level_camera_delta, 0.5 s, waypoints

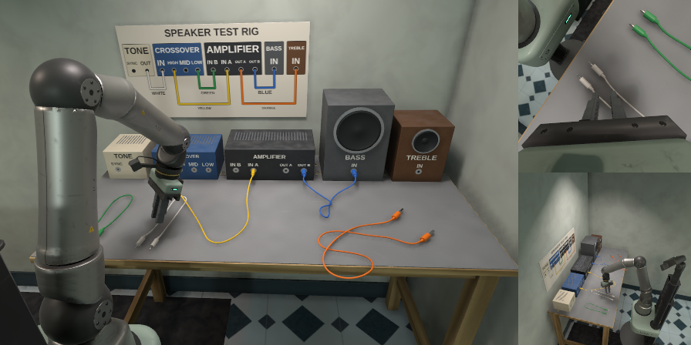R -294 576 785, -31 93 -22, -58 0 82, 20. Base. Camera 1431, -1 49 87, 100 3 0

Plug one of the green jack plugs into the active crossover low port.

R363495495503425498500 B500500500
